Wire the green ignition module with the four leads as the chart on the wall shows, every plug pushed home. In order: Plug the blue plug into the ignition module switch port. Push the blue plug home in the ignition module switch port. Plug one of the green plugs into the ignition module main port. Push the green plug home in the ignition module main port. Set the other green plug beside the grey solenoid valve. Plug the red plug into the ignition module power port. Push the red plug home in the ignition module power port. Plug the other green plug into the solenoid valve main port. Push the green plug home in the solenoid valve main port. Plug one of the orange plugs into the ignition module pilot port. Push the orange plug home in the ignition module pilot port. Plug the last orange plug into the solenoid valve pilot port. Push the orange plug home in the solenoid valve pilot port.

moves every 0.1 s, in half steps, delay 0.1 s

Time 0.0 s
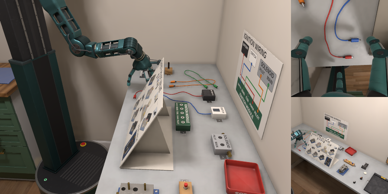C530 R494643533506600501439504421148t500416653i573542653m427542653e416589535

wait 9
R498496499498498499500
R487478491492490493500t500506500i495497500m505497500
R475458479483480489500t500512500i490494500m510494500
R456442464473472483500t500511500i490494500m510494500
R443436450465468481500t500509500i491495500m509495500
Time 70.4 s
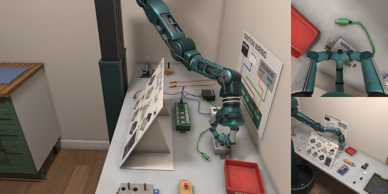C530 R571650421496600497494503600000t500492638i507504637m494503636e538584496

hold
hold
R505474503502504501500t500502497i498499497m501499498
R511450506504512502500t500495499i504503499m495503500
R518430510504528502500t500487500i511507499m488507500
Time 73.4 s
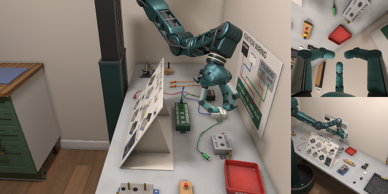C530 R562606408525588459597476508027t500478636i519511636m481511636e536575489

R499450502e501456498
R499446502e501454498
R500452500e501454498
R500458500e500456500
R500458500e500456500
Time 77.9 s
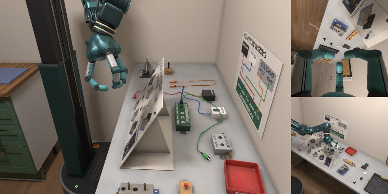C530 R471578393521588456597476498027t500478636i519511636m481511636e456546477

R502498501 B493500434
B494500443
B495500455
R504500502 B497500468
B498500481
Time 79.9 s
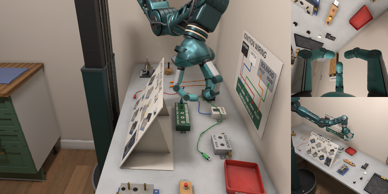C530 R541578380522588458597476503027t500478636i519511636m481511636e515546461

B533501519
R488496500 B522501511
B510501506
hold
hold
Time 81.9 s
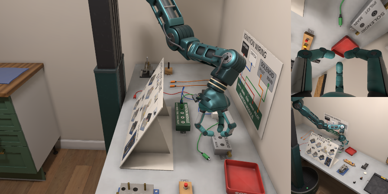C530 R557629403516593467599484504027t500478636i519511636m481511636e532566478

R476580528495498493500
R484566521
R492536510
R498512504
hold
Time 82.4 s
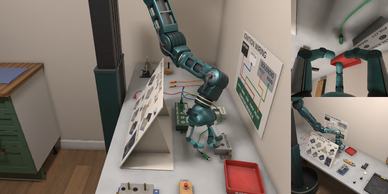C530 R553645409521591465598480506027t500478636i519511636m481511636e526574486

hold
R503520506
R503540511502500501500
R503550511501500498500
R501546503496500495500
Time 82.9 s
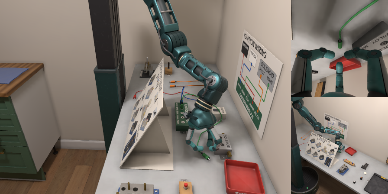C530 R553650410520592466598480505027t500478636i519511636m481511636e527573485

R500542500491500495500
R499534502491500495500
R499524502491500495500
R499516502493500496500
R500508500
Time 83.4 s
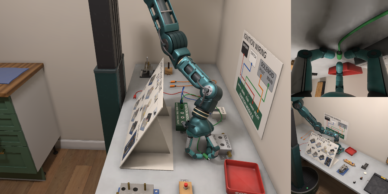C530 R553659410524588460597477507027t500479636i519511636m481511636e527573485

hold
Rt500502500i497498499m503498499
Rt500504498i495497497m506497497
R500504500t500504498i494496497m507496497
R500504500t500504498i495497497m505497497
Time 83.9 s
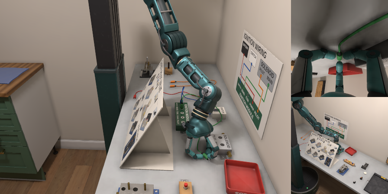C530 R553660410525588459597476507019t500482635i515509634m485509634e527573485

Ri496498499m504498499
Rt500503500
Ri496498499m503498499
Rt500504499m504498498
R500504500i496498498
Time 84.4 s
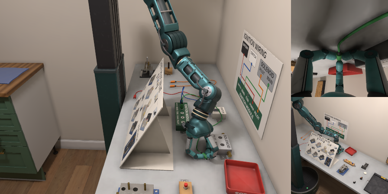C530 R553660410525588459597476507014t500484635i513508634m487507634e527573485

hold
hold
hold
R500502500
R500498500
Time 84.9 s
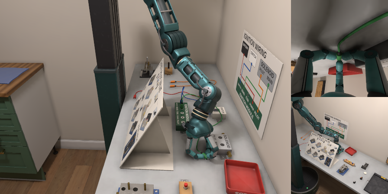C530 R553660410525588459597476507014t500484635i513508634m487507634e527573485

R500492500502500501500
R500482500505500503500t500503499m503499499
R501470498509500505500t500502499i497499499m502499499
R501456498511500508500
R501444498513500509500
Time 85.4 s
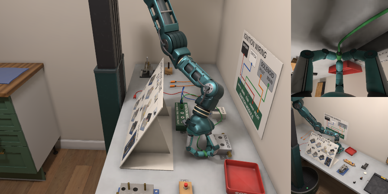C530 R553656410523590463597478506014t500484635i513508635m487507634e527573485

R500434500512500507500
R500432500511500506500t500503498i496498497m503499498
R499456502i495498497
R502482501t500504498m504498498
hold
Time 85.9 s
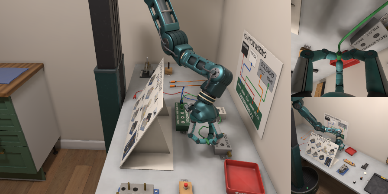C530 R553642410518594470598483505014t500484635i513508635m487507634e527572484

Rt500502499i497499498m501500499
Rm501500499
R503496499501494503500m501500499
R509488500501482510500m502500499
R515480501503468520500
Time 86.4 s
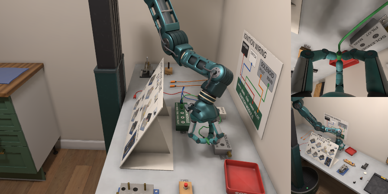C530 R554641410517594471598484507014t500484635i513508635m487507634e528572484

R517474502503458527500
R517472502507452529500
R515474501507450529500
R511478501510448528500m501500500
R504484500512448525500i496498497m502500499
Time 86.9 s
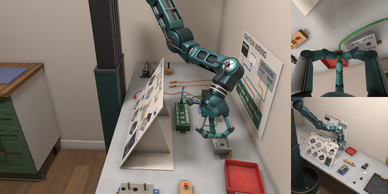C530 R557635411504598481589505545014t500484635i513508635m487507634e533570484

R503490499514446521500i497499498m501500500
R504494500516446520500i496498497m502500499
R510496503516446520500t500503498i495498496m503499498
R519496506515448522500t500504498i495497496m504499498
R526498512510448524500m504499498
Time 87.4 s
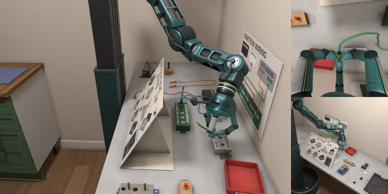C530 R559633412491599493556511582014t500484635i513508635m487507635e535568483

R532500517506448526500t500503498i496498497m502500499
R532506524501448528500i495498496m503499498
R533508527495446527500i495497496m503499498
R529512530490448526500m503499498
R528512531486448526500m503499498
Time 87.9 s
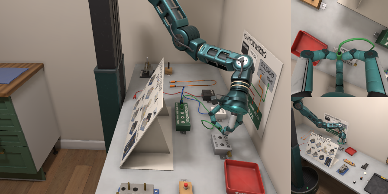C530 R566634417471595486509518598014t500484635i513508635m487507635e539569488

R526512532482450524500
R522514535480452523500i495498497m503500499
R518518533480454523500t500502499i497499498m501500500
R514524528482460520500i497499498m501500500
R510528519485470515500i496499498m501500500
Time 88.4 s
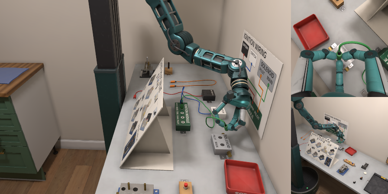C530 R572637424463582457463529588014t500484635i513508635m487507635e536578502

R504534509491482509500m502500499
R499530502497490505500
R498516499m502500499
R500504500501498498500m501500499
hold
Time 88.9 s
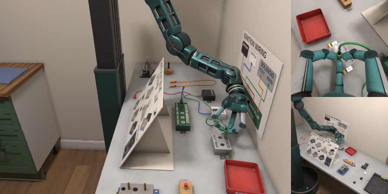C530 R573643425464578448450531581014t500484635i513508635m487507635e534580506

hold
hold
R494502490i496498497m502500499
R487506482i496498497m502500499
R483508477m502500499
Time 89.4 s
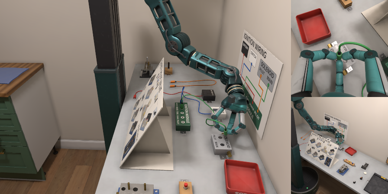C530 R572644424465578448450531581014t500484635i513508635m487507635e534581506

R483510477t500504499i496498498m503498498
R485508478
R486510479
R492516486
R497522494
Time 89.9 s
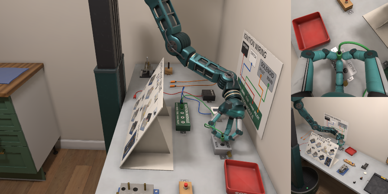C530 R568646419465578448450531581014t500484636i513508635m488507635e533579502

R500520500
R499514502
R499514502t500505497i494497497m503498499
R497512501502502501500i494496496
R497508501510506494500t500506496i493496495
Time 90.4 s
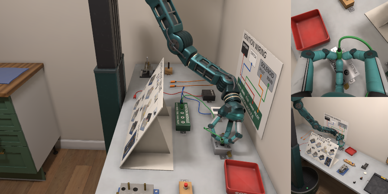C530 R568649419466578448450532581010t500484636i513508636m492504631e535578500

R500506500521512486500
R501502503527514480500
R504498505528514479500
R503496506528514479500t500504497i495497496m498501502
R507494504527514476500
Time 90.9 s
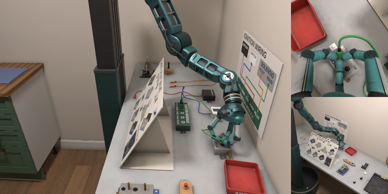C530 R569650420474591468463521590010t500485636i513508636m492505632e534578498

R504496505527514476500t500504498
R504498502525514475500t500503499i496497498
R502498501525514475500i496497497
R501498498522512476500i496497497
R501500498516508484500t500502499i497498498m499501501
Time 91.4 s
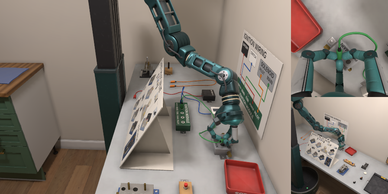C530 R570650421492599493477506597011t500485636i513508636m491505634e531576493

R500504500
R501506503
R501506503i497498497
hold
hold
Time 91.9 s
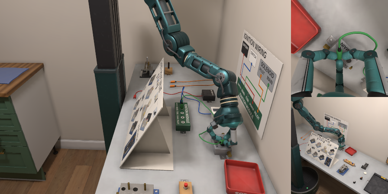C530 R571651422497600498480502598011t500485636i513508636m490506634e530576491

Ri496497497
Rt500503498i495497496m501499499
R500496500500502500500
R505474498504508500500
R514450499509516500500t500502499i496497497m500500501
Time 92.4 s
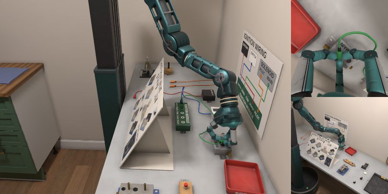C530 R571650422497600498481502598011t500485636i513508636m491505633e530576491

R524436502516532500500m499501501
R526438507521544500500t500501499i496498497
R523448512521552500500t500502499
R518460517519556499500i495497496m501499499
R511474522514556499500
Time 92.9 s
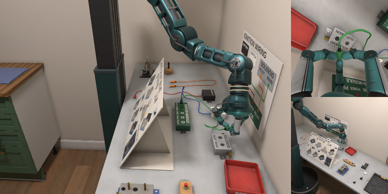C530 R576636424500599513515487598011t500485636i513508636m490506634e537569485

R504486523510556499500i494497496
R495500525508558498500t500504498i494496495m501499499
R491510525504558497500t500503498i495497496
R486520526501558498500t500502499m499500501
R487526527496558498500t500503499m500500501
